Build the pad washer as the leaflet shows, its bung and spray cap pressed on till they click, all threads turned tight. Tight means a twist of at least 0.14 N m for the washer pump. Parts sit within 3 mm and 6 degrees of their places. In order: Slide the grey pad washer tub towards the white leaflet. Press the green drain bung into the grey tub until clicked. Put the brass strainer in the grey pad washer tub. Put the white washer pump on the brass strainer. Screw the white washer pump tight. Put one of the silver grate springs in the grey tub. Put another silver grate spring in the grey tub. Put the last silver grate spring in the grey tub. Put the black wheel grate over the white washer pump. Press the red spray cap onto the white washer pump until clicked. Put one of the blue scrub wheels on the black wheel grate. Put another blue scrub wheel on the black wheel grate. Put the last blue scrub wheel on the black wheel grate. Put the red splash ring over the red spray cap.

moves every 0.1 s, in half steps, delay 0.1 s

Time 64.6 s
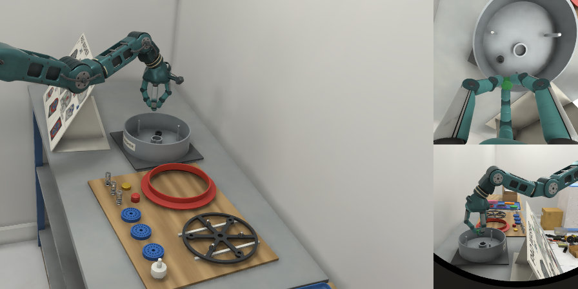C528 R477698674501600501414501449016t500486652i515509652m484509652e423653614

Ri488495494m512495494
Ri488495494m512495494
Ri488495494m512495494
Ri488495494m512495494
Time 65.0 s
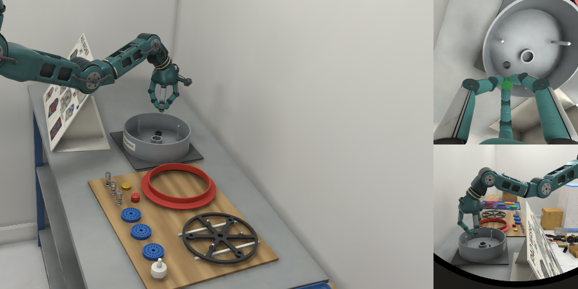C528 R479698674501600501414501449016t500486652i515509652m484509652e423653615

Ri488495494m512495494
Ri488495494m512495494
Ri488495494m513495494
Ri488495494m513495494
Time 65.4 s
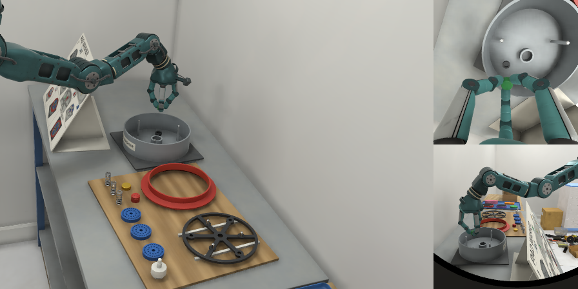C528 R480699675500600500414500449016t500486652i515509652m484509652e423653615

Ri488496494m513495494
R502502500t500508496i488496494m513496494
R504514502i488496494m513496494
R502528500498502502500i488496494m513496494
